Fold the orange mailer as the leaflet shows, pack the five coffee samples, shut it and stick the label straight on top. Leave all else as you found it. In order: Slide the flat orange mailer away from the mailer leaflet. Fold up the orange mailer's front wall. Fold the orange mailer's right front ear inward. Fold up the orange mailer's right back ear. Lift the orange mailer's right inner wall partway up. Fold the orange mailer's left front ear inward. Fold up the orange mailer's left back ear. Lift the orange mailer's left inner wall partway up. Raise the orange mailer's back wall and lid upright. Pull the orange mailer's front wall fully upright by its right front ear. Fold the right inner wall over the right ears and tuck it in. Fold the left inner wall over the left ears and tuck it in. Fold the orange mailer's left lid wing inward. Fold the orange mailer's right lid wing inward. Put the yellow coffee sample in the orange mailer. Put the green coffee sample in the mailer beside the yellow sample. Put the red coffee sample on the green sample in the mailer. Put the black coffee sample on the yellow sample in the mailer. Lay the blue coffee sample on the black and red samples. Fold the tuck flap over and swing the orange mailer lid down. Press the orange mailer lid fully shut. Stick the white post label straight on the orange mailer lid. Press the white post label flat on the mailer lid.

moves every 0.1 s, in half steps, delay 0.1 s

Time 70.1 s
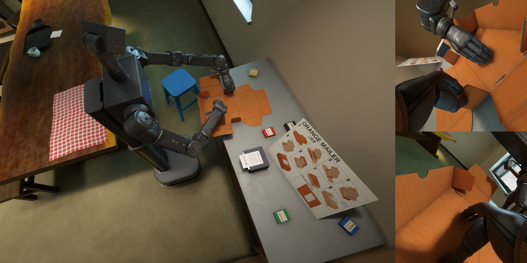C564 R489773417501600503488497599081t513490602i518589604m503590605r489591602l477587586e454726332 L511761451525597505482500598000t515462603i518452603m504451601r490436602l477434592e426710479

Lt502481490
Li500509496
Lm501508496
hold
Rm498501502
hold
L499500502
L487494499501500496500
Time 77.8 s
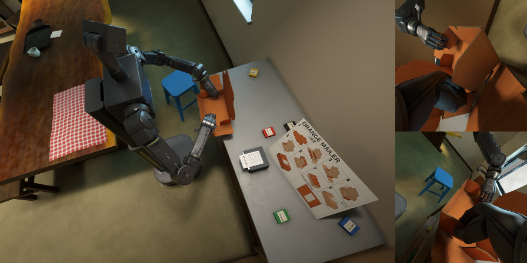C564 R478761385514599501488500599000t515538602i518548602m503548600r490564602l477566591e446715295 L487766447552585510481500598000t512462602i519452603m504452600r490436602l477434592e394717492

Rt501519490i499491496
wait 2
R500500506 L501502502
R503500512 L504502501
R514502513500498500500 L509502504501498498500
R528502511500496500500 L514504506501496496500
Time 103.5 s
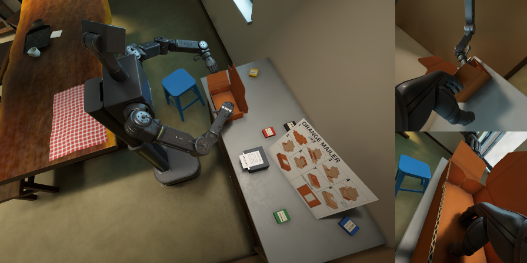C564 R505772413500600501519499598050t513508604i518571606m503571605r489571602l477573592e467712327 L485756481529585457472551581050t513492604i518429605m503430605r490428602l477427592e405701501

L516472452500510508500
L517474450505510511500
L519478449508510512500
L518480447508510512500
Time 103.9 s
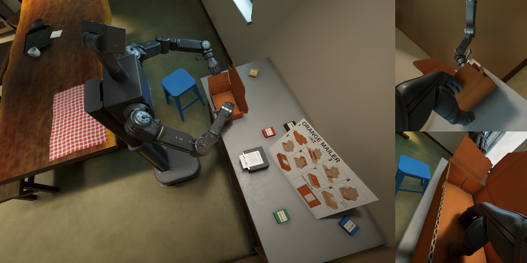C564 R505772413500600501519499598050t513508604i518571606m503571605r489571602l477573592e467712327 L488751473521588457473548584050t513492604i518429605m503430605r490428602l477427592e408699501

L518484445508510512500e531484493
Ri500500499 L520488445510510512500m500499500
L518494445511508509500
L518500445512506507500
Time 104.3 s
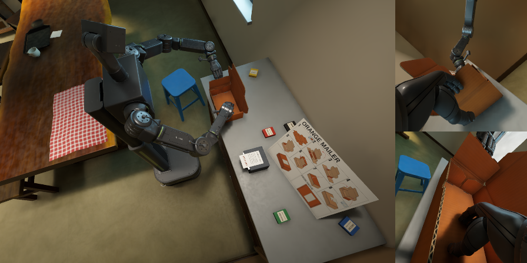C564 R505772413500600501519499598050t513508604i518570605m503571605r489571602l477573592e467712327 L491749463512591461475541588050t513492604i518429605m503430605r490428602l477427592e413696499

Rm500506501 L515504448514502506500
L515508448516500504500
Rt500502500 L515514450518500505500
L514522453520500505500
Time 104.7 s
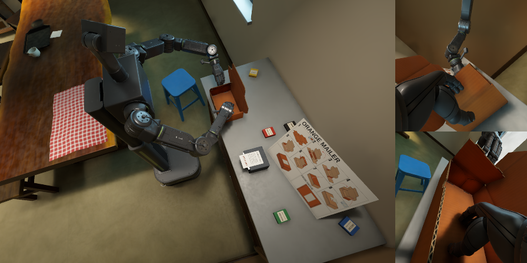C564 R505772413500600500519500598050t513508604i518570605m503571605r489571602l477573592e467712327 L493750455509595469475532591048t513492604i518433605m504430605r490428602l477427592e416696498

L513532457522500506500i500496500m500498500
L509540466522500506500
Ri500500501m499505502 L506548478521500507500i500495500m500498501e526498482
R497518497t499501501 L503548489518500505500
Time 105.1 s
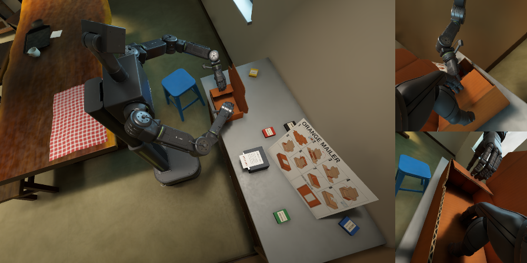C564 R505772413500600500519500598050t513508604i518571605m504571605r489571602l477573592e467712327 L495757449505598482474519595050t513492604i518429605m503430605r490428602l477427592e421695495

L501536496i499500500
L500520500i500502500
Lm499500500
hold
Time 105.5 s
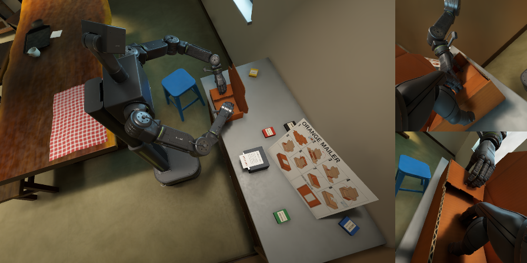C564 R505772413500600500519499598050t512509605i517570606m503571605r489571602l477573592e467712327 L495761449504599486474514595051t513492604i518429605m503428606r490428602l477427592e423696493

hold
L500522506509500502500t500494500r500505500l500505500
L499540511516500500500m501500500
L501550510524500491500r500505500l500505500
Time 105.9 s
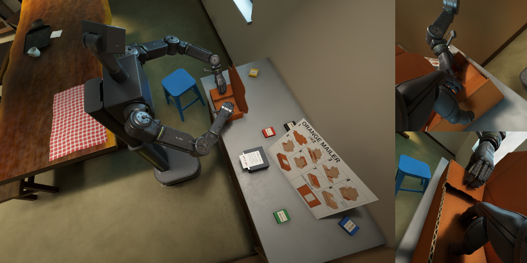C564 R505772413500600500519500598050t512509605i517570606m503571605r489571602l477573592e467712327 L495764450504599490474510596047t513488604i518429605m503427605r490432602l477431592e423696493

L506546507528498480500t500496500r500499500l500505500
Rt500500499i501501500 L507536509529498469500t500496500r500499500l500505500
Rm500504502 L508526512526498466500l500505500
Ri501501499 L505514511518498474500t500497500i500501500l500505500
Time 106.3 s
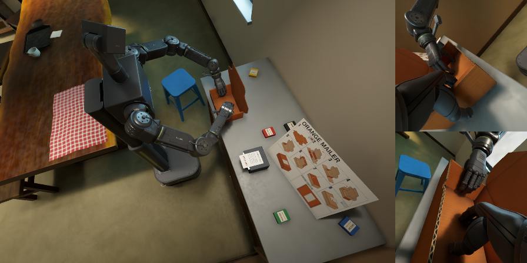C564 R505772413500600501519499598050t513508604i518570606m503571605r489571602l477573592e467712327 L496771452519598507473499596043t513484604i518428605m504427605r490431602l477437592e421697494

Lt500497500i500501500l500505500
Rt500500501 Lt499497500l500502500
Lt499497500l500499500
Ri499499500 Lt500497500l500499500
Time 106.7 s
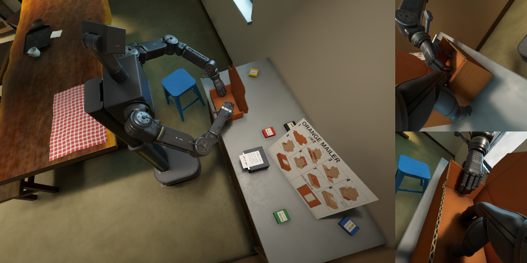C564 R505772413500600501519499598050t513508604i518571605m503571605r489571602l477573592e467712327 L497771453524596510473496596040t512481604i518428605m504427605r490431602l477439592e420696495

Lt500497500
Rm500505501 Lt500497500
hold
Lt501490500i499500500m500511500r500511500l500499500
Lt504473492m499509502r498510501
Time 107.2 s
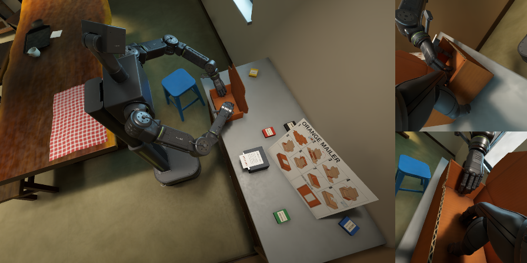C564 R505772413500600500519499598050t513508605i517570605m503571605r489571602l477573592e467712327 L497771453524596510473497596035t513476604i518427605m504429606r490432603l477438592e420696495

Lt504473491i500512500m499516496r499516497l500511500
Lt505468484i502507502m499516495r499516496l499511500
Lt506467482i501517498m500516496r499516496l499511500
Lt505467482i502517497m500513497r500516495l500511499
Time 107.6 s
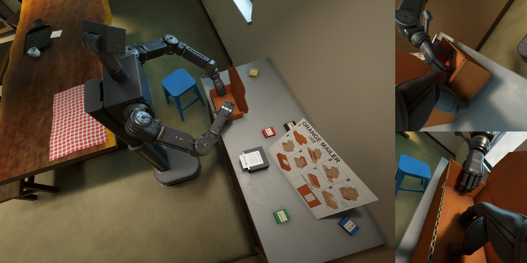C564 R505772413500600500519500598050t513508605i517570605m503571605r489571602l477573592e467712327 L496771453524596510473496596020t514469604i519435606m502438605r486440602l476444592e420696495

Li501517497m500510498r501515495l501511499
Rt500501500 Li500516495m500506498l501511498
Rm499506502 Li498515494m500507497l503511497
Lt504472483i497515494m500507497r502508497l504512496
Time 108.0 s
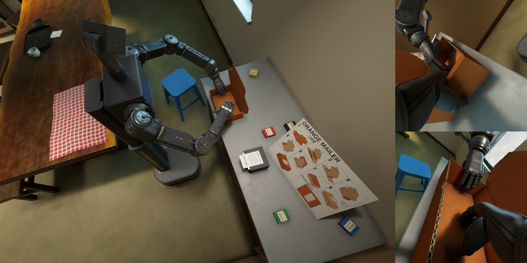C564 R505772413500600500519500598051t512506604i517570605m503570605r489571602l477573592e467712327 L496771454524596511473496596004t514465603i521449603m502447603r486449600l476451593e420696495

Ri500501501 Lt504471482i497513494m501508496r502508496l506512495
Rt501503500
Rm500507502 Lm501507496r502508496l501500499
Lm501508496r503509496l501500499
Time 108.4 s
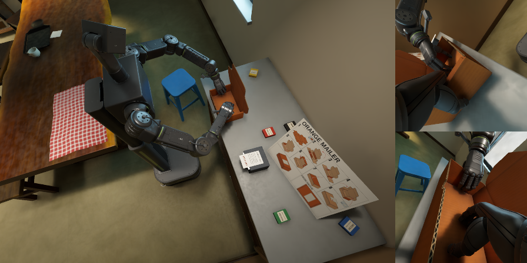C564 R505772413500600501519499598051t512507604i517571606m503570605r489571602l477573592e467712327 L497772453524597511474496596004t514466604i519450603m502450602r486451599l477452592e420696495

Rt501503501 L501498498500498494500m501509495r503510495
L502498499503498482500e489494511
L502496499506498471500l501503499
Rt501503500 L502494501508498462500l501505500
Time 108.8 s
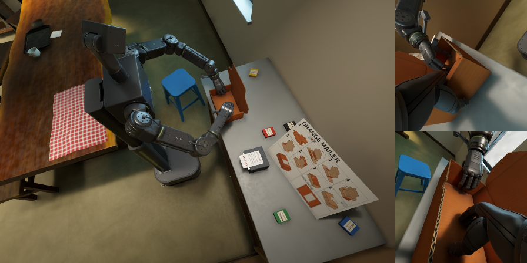C564 R505772413500600500519499598050t512508605i517571606m503571605r489571602l477573592e467712327 L497772454531594513473495596003t514466603i519450603m502450602r485451599l476451591e419696496

Rt501503500i500499500m500501501 L505494503508498460500
Rt501508500i500496500m500498500 L505492503508498460500
Rt501514498i500493499m500496499 L503492503508498460500
Rt501513499 L504496505508500460500
